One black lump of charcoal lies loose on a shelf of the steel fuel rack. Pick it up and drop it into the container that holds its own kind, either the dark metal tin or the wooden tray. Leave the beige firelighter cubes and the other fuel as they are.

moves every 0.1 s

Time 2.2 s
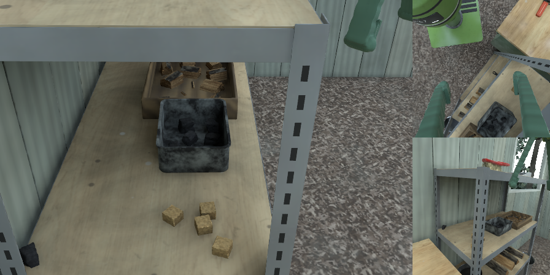C534 R566561407500600500430500429140e655448385

hold
R500502500
R500507500e500507500
R500513500e500514500
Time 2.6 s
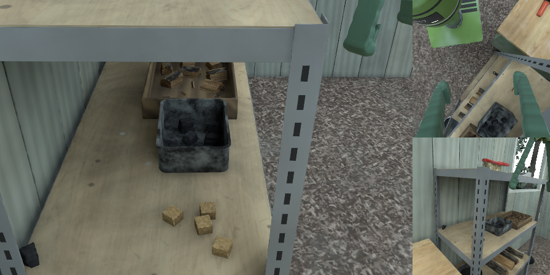C534 R566563407500600500430500429140e655449385

R500518500e500519500
R500523500e499520500
R500525500e499520500
R499521500e499520500
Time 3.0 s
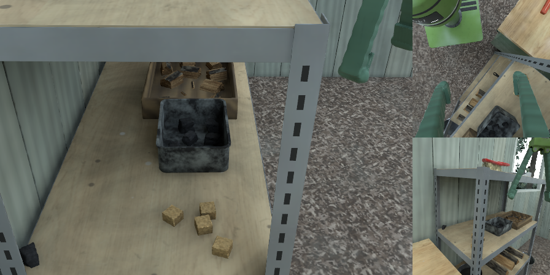C534 R566574407500600500430500429140e655458385

R500519500e500520500
R500519500e501520500
R500520500e501520500
R500520500e500520500
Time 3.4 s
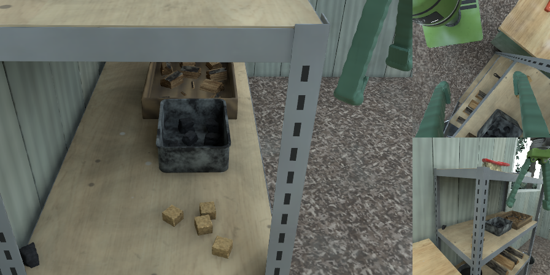C534 R566581407500600500430500429140e655467385

R500521500e500520500
R500520500e500520500
R500519500e501520500
R500519500e501520500
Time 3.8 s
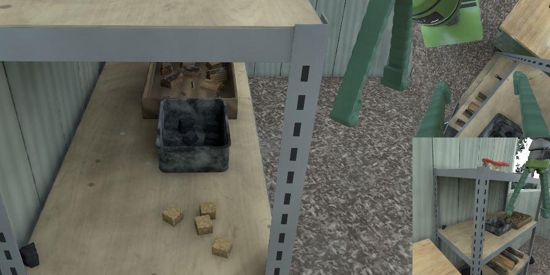C534 R566591407500600500430500429140e655476385

R500520500e500520500
R500518500e501520500
R500513500e502519499
R500506500e502511499
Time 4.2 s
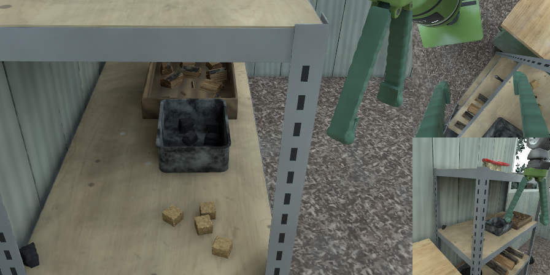C534 R566598407500600500430500429140e655485385

hold
hold
hold
hold
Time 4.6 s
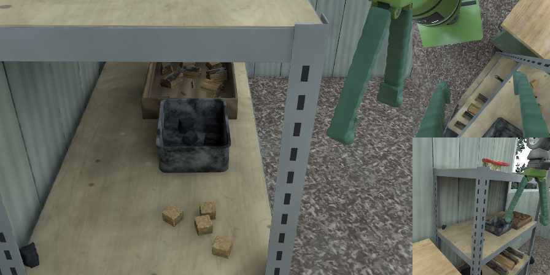C534 R566598407500600500430500429140e655485385

R495504498497503501460
R490508496494505502460
R484512496492508503460
R480514495490510504500
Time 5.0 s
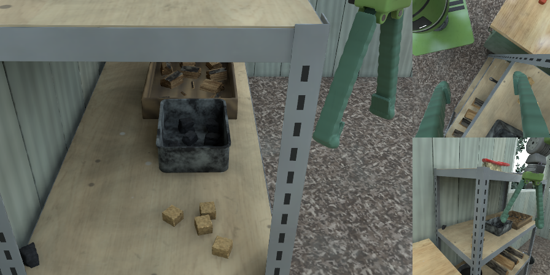C534 R561602406497599490423491437138e651486387

R478515494488511505500
R476515494487512506460
R476515494487513506460
R476515494488513505460
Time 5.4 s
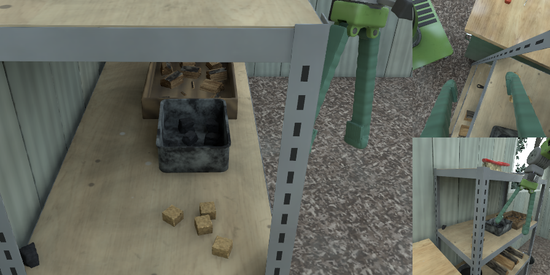C534 R550609403486595473414475455105e644488392

R475515494488512505460
R475515494488512505460
R475515494488513505461
R474515494488513505500
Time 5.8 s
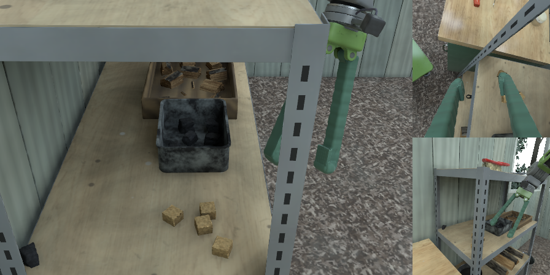C534 R539616400474588460410463479074e635492397

R473514494488513505500
R472513494488514504500
R471513494488514504500
R470512494488513504500
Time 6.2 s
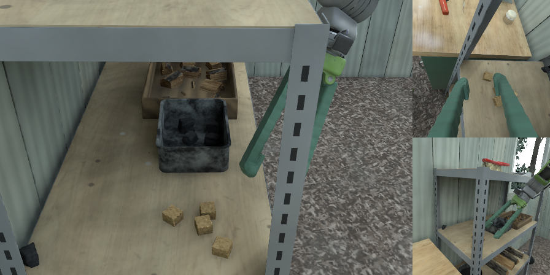C534 R526622398460578451410457505056e627496403

R468511495488514503500
R466510494488514503500
R465509493489514503500
R463508494489514503500
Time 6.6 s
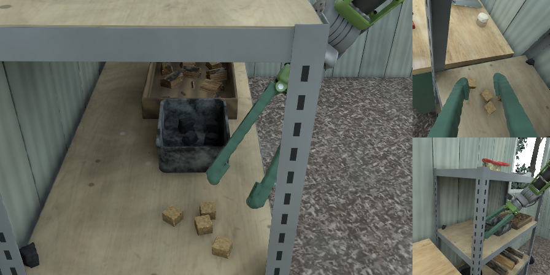C534 R511626395448567448415458531056e618503407

R462507493488514503500
R461507493488514503500
R461507494488514503500
R460507493488514502500
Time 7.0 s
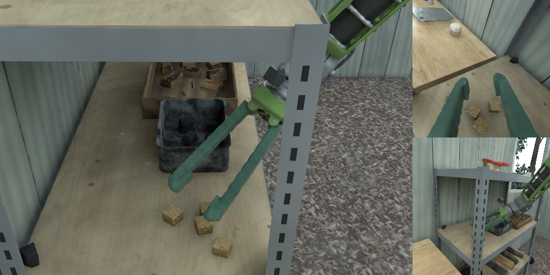C534 R494630393435556449425464555056e607511409

R458506494488515502500
R458506493488515502500
R458506493489514502500
R457507493489514502500
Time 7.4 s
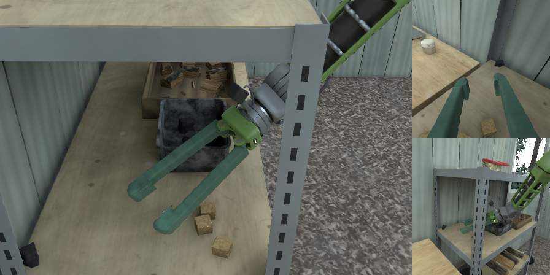C534 R477633391426548453437474573056e597520408

R457508493488515502500
R457508493488515502500
R456509492489515502500
R457510492489514502500
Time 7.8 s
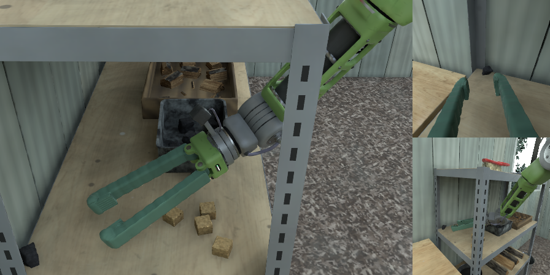C534 R455638388415538464457490590056e587530403

R462509493491513501500
R469507494493511501500
R478505495495508501500
R485505496497506501500
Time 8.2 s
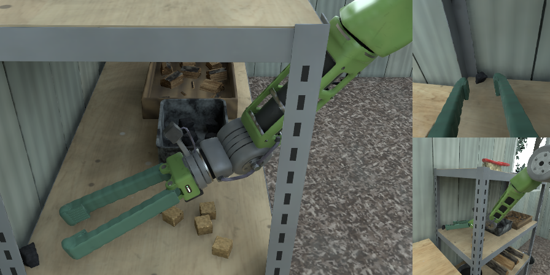C534 R443641386410535473471499596056e580539398

R492502497498503501500
hold
hold
hold
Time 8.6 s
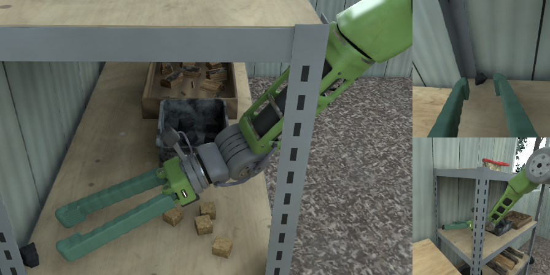C534 R442642386410534474472500596056e579541396

R495502498500501500492
R490505496500502501500
R485507494500503502500
R482507493499503502500
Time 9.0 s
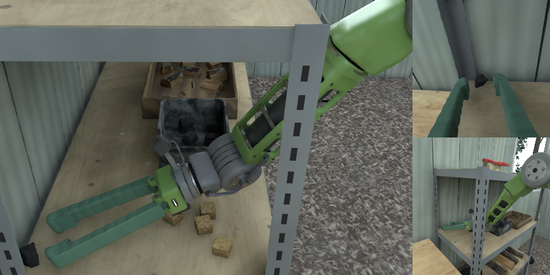C534 R437644384408532476475500597056e577545395

R481506494499503502500
R481506495500503502500
R483504495
R487503496
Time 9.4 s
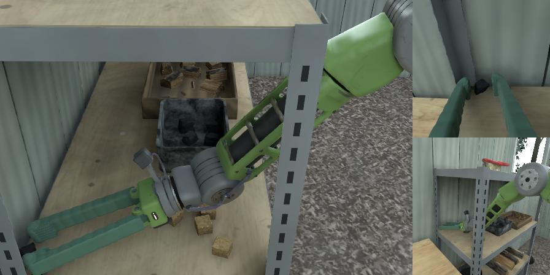C534 R429646381407530479478500597048e574552392

R491502498500501500500
R493502499
R495501499500501501500
R497501500
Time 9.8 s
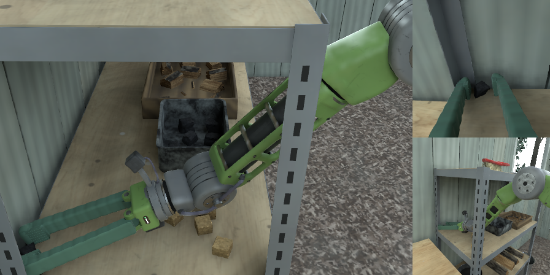C534 R426647381407530480479500598048e572555391

hold
hold
R500500499500500500465
hold
R500500500
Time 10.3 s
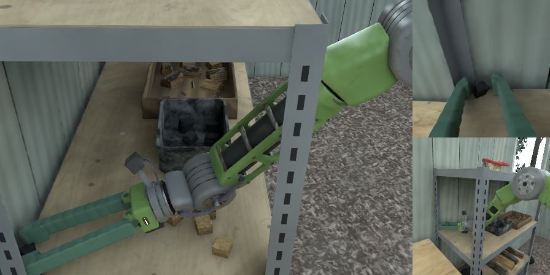C534 R426647381407530480479500598048e572555390

hold
hold
hold
hold
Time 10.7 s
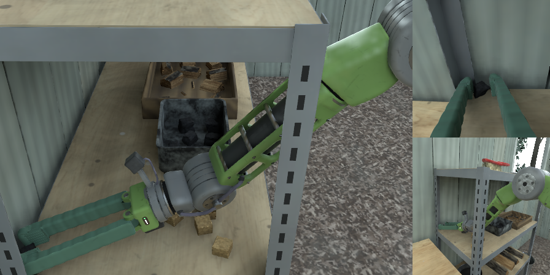C534 R426647381407530480479500598037e572555390

hold
hold
hold
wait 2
R503495503
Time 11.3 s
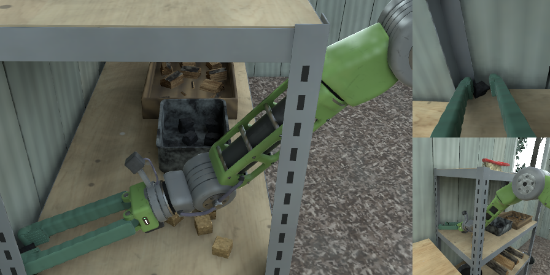C534 R426647381407530480479500598037e572555390

R507490507499499501500
R512484512499498502500
R515480518499498503500
R520478524498498503500
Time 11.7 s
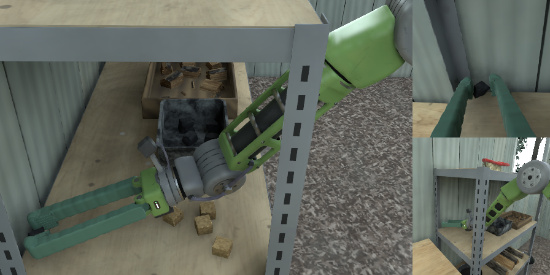C534 R430642385406527479478500597037e575549394

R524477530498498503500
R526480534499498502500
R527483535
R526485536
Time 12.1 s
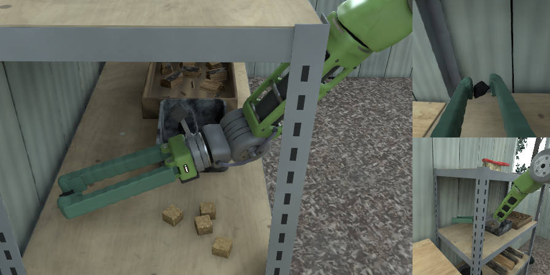C534 R442631400406524476476501597037e582539404

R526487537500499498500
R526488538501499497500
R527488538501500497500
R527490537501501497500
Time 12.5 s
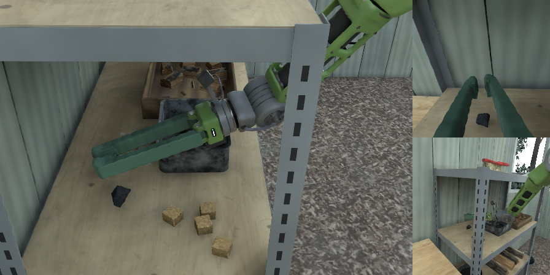C534 R454626417407527476476501597013e590531413

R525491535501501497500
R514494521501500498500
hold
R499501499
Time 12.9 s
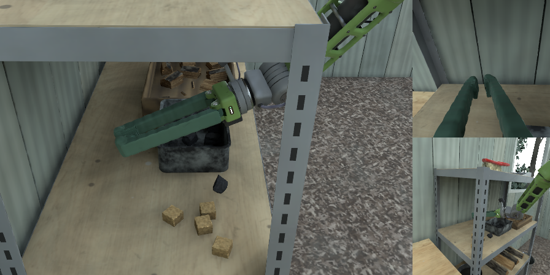C534 R461623427407530477476500597013e595526417

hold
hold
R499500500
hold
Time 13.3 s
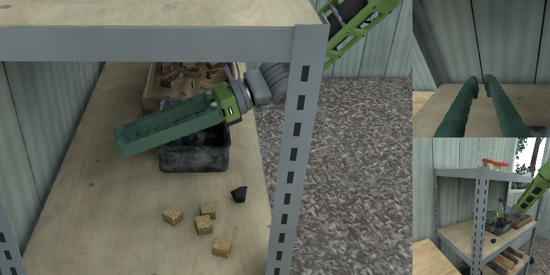C534 R461623427407530477476500597013e595526417

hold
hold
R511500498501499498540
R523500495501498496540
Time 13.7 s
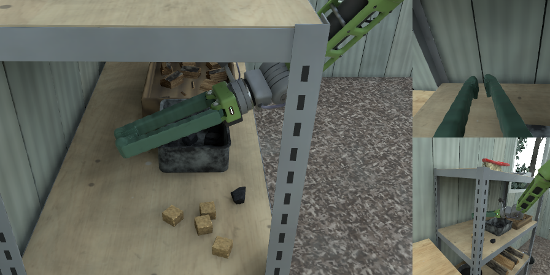C534 R463623426408531477476500597013e596525417

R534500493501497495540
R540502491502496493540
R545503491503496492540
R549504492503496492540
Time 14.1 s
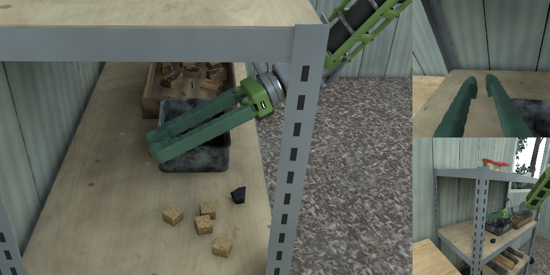C534 R480624423412540474472500596023e606515416

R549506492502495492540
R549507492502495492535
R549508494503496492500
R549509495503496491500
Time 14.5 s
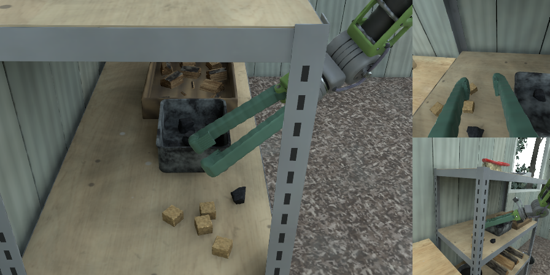C534 R499626420417549472467499595054e617506414

R548512500502496491500
R546514504502497491500
R539515508502498492500
R530514509502498494500
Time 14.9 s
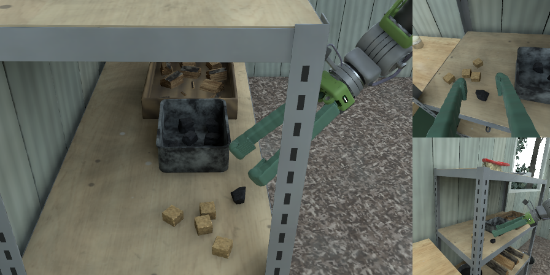C534 R522632421425560471464500593066e625501414

R521512508502498495500
R514508506
R507503502
R502501501500500499500
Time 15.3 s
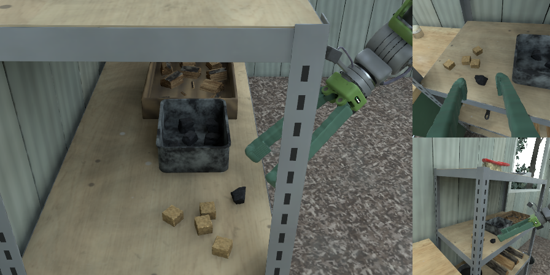C534 R529635424428563471462500593066e627500416

hold
hold
R496504498
R491508496
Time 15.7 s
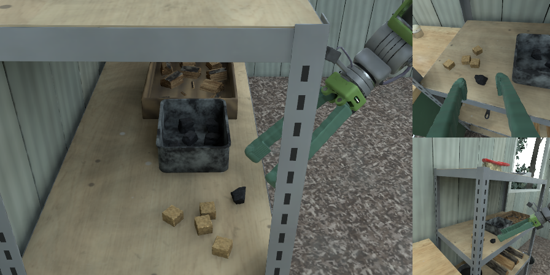C534 R528636423429564471462500593066e626501416

R486511494
R484513493
R482515492
R482515493
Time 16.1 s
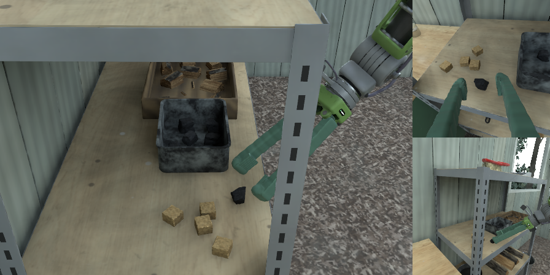C534 R521642420429564471462500592066e619505417

R486513494
R489509495
R492507496
R494505498500500500460
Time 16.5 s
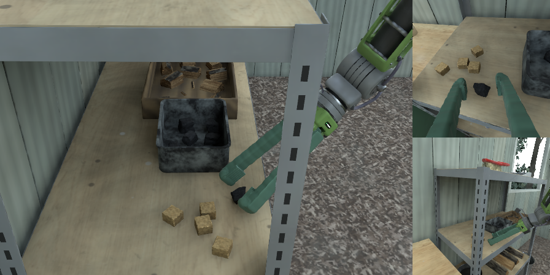C534 R516646418429564471462500592066e614509417

R496504499500500500460
R497503499500500500460
hold
R500500500500500500460
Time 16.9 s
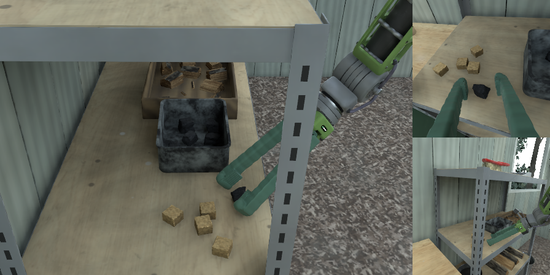C534 R515648418429564471462500592058e613510417

R500500500500500500460
R500500500500500500463
hold
hold
